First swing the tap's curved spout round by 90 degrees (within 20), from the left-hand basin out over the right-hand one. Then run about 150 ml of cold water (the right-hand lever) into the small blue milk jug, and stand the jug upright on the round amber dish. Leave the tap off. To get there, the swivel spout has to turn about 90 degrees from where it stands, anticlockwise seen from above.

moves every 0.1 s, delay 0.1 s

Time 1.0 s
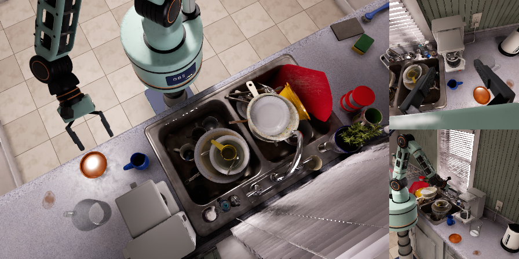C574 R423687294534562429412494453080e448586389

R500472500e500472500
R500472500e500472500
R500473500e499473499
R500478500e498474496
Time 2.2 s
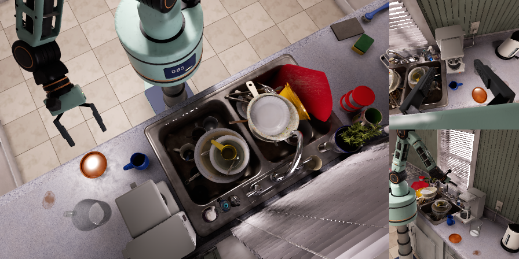C574 R423672293534562429412494453080e447569388

R509501489502501500500
R516502483
R522504477503502500500
R530504472504503500500
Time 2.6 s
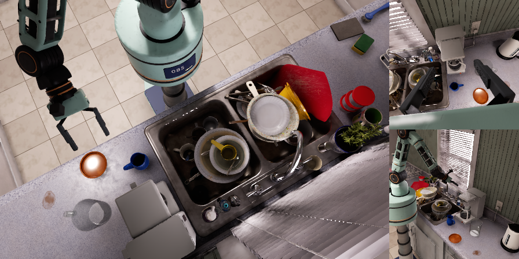C574 R426673290533563430412495453080e447570387

R537505467505504500500
R546505463505504500500
R554504460504505499500
R563503459504506499500
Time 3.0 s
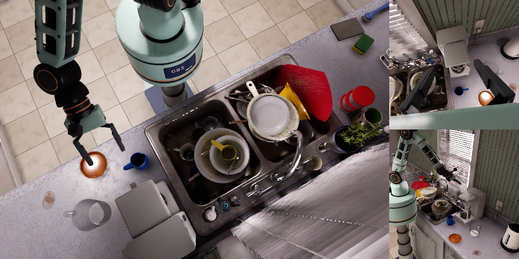C574 R438675279531567432410497457080e450570383

R573502459504507499500
R583501461504508498500
R593501465503508498500
R601501469503509497500
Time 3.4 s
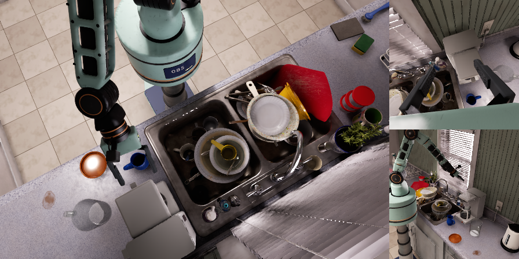C574 R462676265527569433407501464080e456572377

R609503475502510497500e529509480
R616505482502511497500e532511477
R621509491503512497500e535514475
R622512501503513497500e540517473
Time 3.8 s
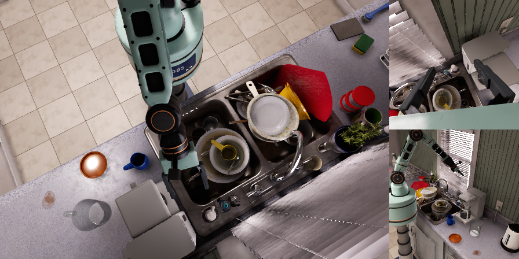C574 R497677257521571432403505475080e466574370

R620516512503513497500e543520472
R615519522503513498500e546523473
R608522531504513498500e547526475
R601524540504513499500e548528478
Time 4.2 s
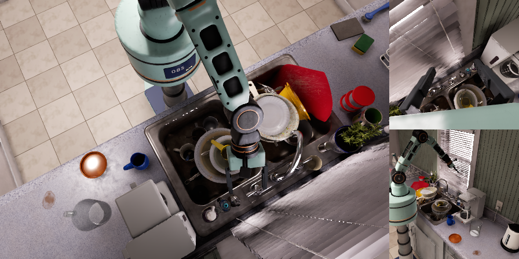C574 R536683261513573433401508489080e479581361

R593525549505514500500e549529481
R584524556505513500500e548529485
R575522561505513501500e547529489
R565521563505512502500e545528493
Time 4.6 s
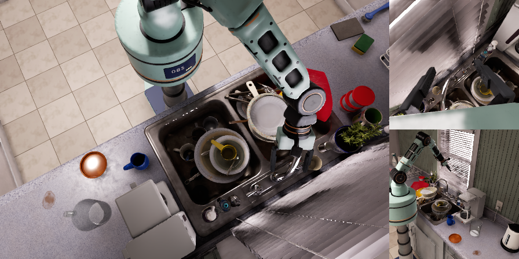C574 R566691276504576436401509505080e495590355

R556518564505511502500e542527496
R548516563505510503500e539525499
R540514560504509503500e535523501
R532512555504508503500e531521502
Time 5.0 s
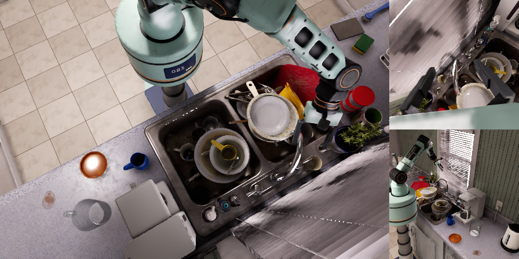C574 R584697297494580440402506518080e509598353

R525510548503507503500e527519503
R519508540503506503500e522516503
R513505532502505502500e517512503
R509503523502504502500
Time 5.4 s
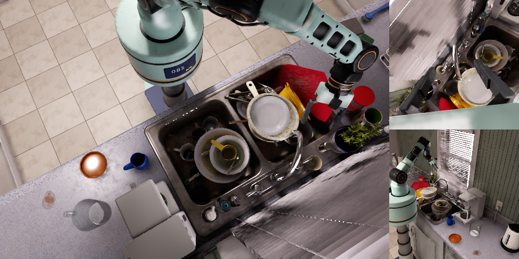C574 R593700312486582444403501526080e518605354

R505502514501502501500
R502501507
hold
hold
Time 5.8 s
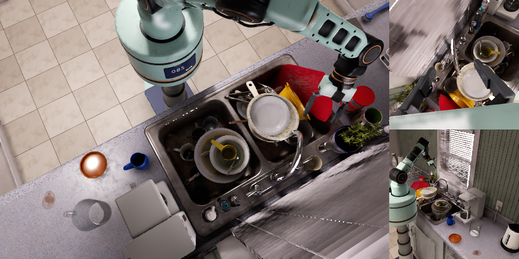C574 R595701317484582445404500528080e521607354

hold
R500504499
R500509498500500500496
R499520496
R499531494500501500491
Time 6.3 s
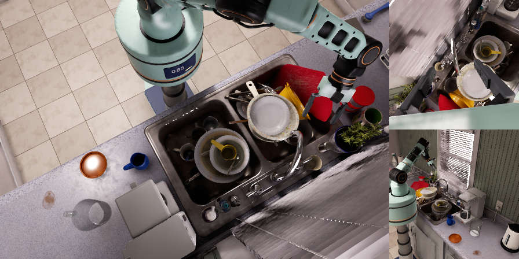C574 R594703316484582445404500528080e521608354

R499544492
R499553490500501500494
R499557489500501500500
R498557487
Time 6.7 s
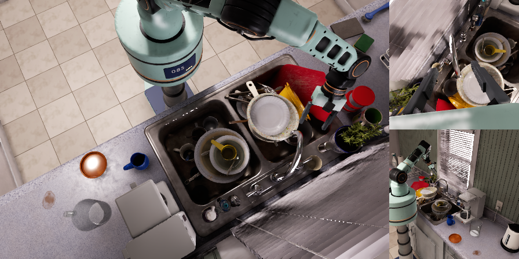C574 R594717314483582445404500529067e525614352

R497552485e510535486
R496545483
R494538482
R494531482
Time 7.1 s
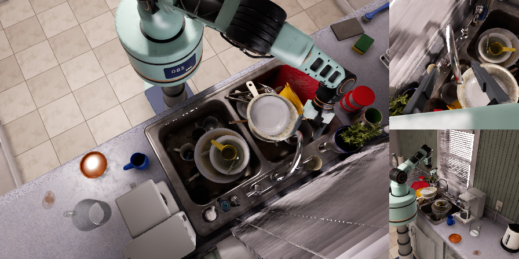C574 R594734309483582445405500530067e529626348

R495524485
R496517489
hold
hold
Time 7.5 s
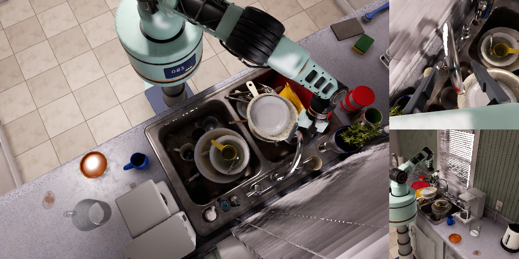C574 R592742304483582445405500530067e530632345

R500501500
R500500501500500500460
R500500500500500500460
R500500500500500500460
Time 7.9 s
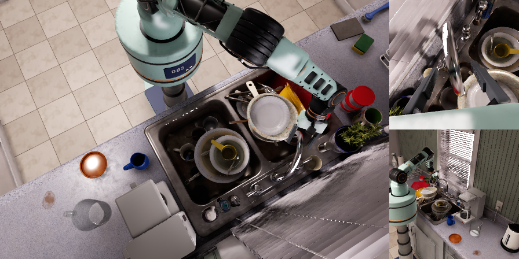C574 R592742303483582445405500530066e530633344

R500499500500500500460
R500499501500500500473
hold
hold
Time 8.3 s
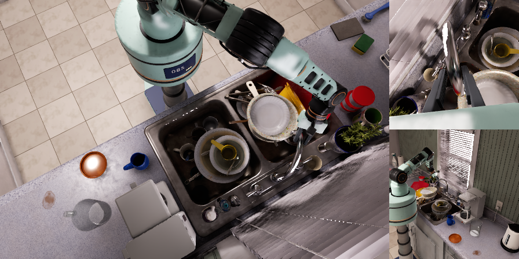C574 R592742303483582445405500530021e530633344

hold
hold
R500499501500500500492
hold
hold
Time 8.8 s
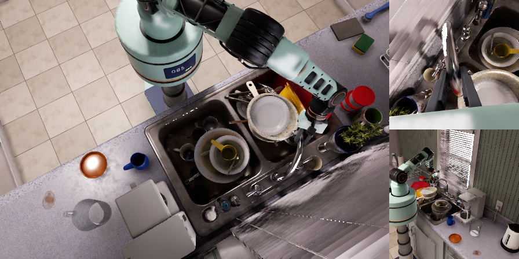C574 R592742303483582445405500530020e530633344

R498499501500498500500
R495499502500495500500
R490499502500490500500
R486499503500485500500
R481499503500481500500
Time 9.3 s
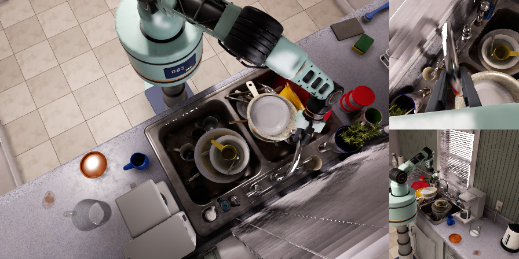C574 R590742304486582444403500524020e529631344

R478499502500478500500
R477499501500476500500
R476499499500476500500
R476499497500476500500
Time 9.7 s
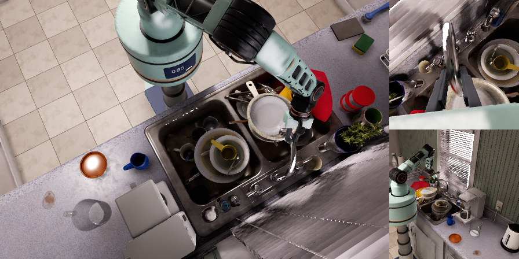C574 R584742305501582443400500499020e522623343

R476499496500476500500
R476499494500476501500
R476499492500475501500
R477499491500475501500
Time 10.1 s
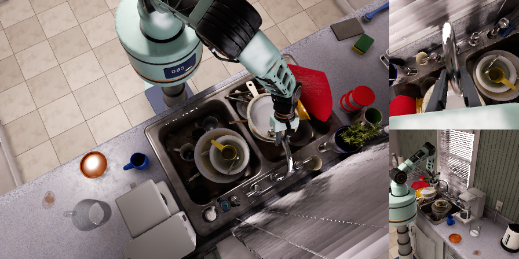C574 R576742304517582445404501472020e513616340

R478499489500475500500
R480499488500476500500
R481499486500476500500
R482499485499476500500
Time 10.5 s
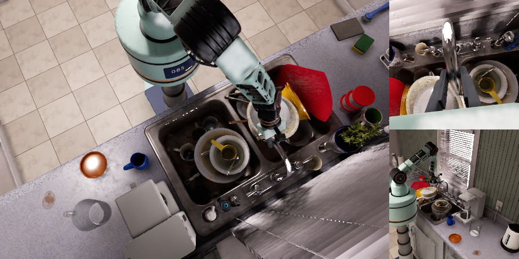C574 R569742301531582452416501446020e502613336

R482499483499476500500
R484499482499475500500
R485499481499476500500
R487499481500477500500
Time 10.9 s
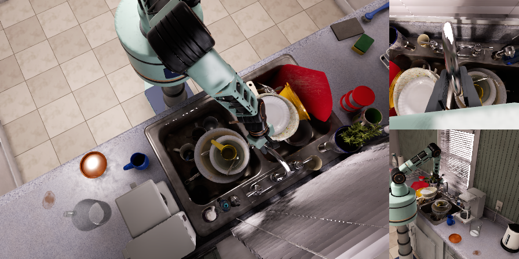C574 R563742296543582462434500425020e489613331

R489499482499479500500
R492499485499484500500
R495499489499489500500
R497500494499494500500
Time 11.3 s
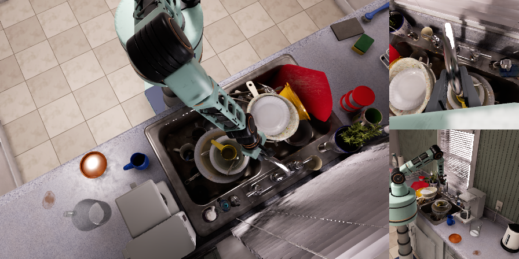C574 R560742291550582473452500412020e478616327

R499499497499497500529
hold
hold
hold
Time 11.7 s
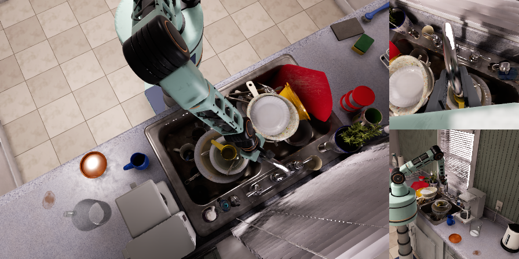C574 R559742290551582475456500410020e476617326

hold
R500500500500500500500
hold
hold
hold
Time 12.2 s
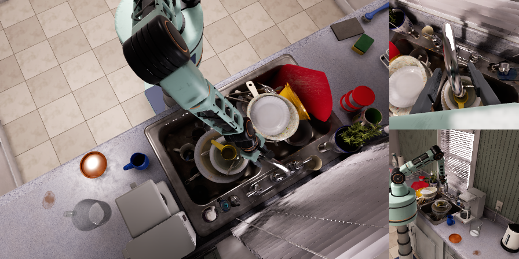C574 R559742290551582475456500410049e476617326

R497496502
R494491503
R488481505500501500500
R481474505500502499500
R473477495499508498500
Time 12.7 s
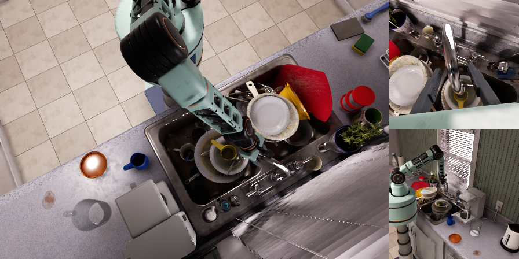C574 R558740290551582474455500411049e475614327

R467486482498514497497
R465496471497519496500
R466505465497521496490
R470514462496521496500
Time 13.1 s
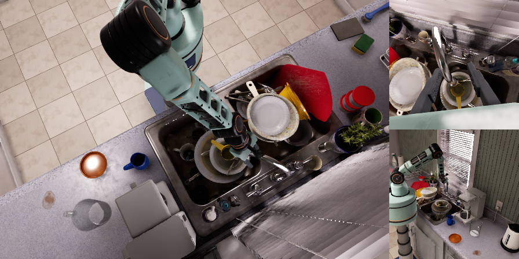C574 R548734286550580467445500417049e466611329

R476524460496520496477
R489536462497516497500e496543477
R503546467498511498486e508550476
R515553473e518556476
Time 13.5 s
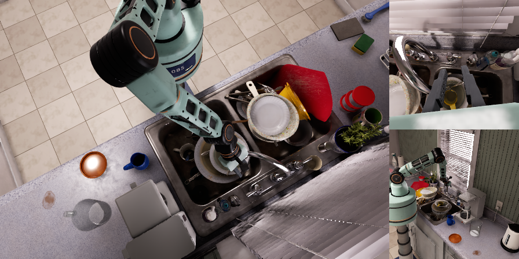C574 R540741274544576453428500431026e459620324

R520555478499503499493e521557479
R521551481e521553483
R519544485500500500495e519545488
R515533489e515534492
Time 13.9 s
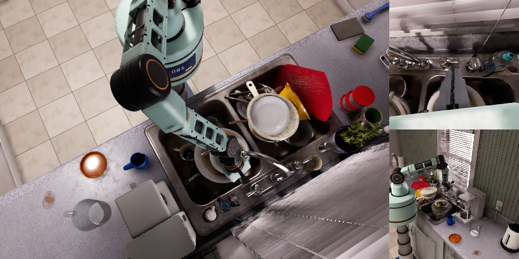C574 R545758265543575450424500435003e465638317

R510522493e511524495
R505511496e506511498
hold
hold
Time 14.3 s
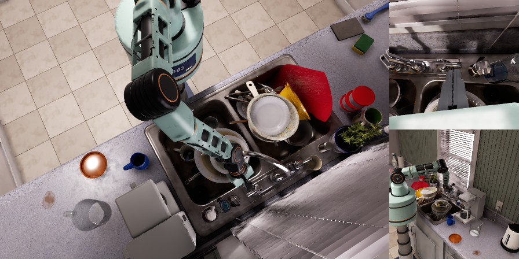C574 R549767262543576451424500435000e470647314

hold
hold
R502503497
R505506493
R510513486
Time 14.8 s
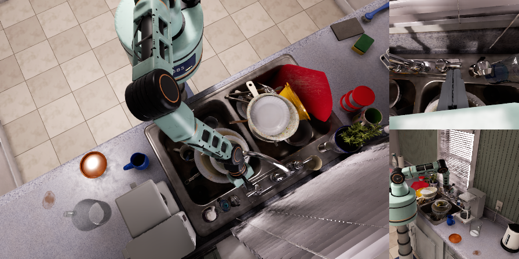C574 R550767262543576451424500435000e470647314

R514520480
R516525476
R517528477
R515528481
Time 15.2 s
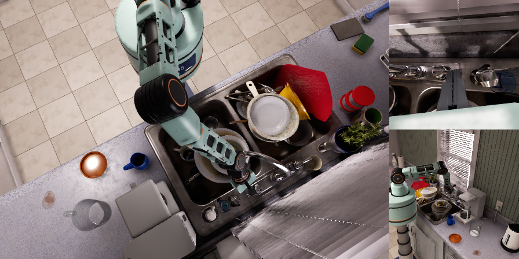C574 R554773256543576451424500435000e475654314

R511527487499499500500
R504521496
R499514504
R495507509
